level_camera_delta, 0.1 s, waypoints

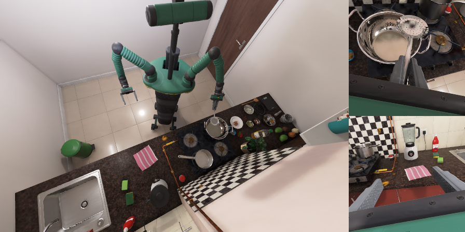R -305 1133 604, 40 23 -89, -89 -11 -43, 110. L 553 1114 561, -1 72 -69, -100 0 1, 12. Base. Camera 2321, 11 92 38, 99 -12 0

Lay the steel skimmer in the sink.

R507498501500500500500 L506502500500500500488 B519481480
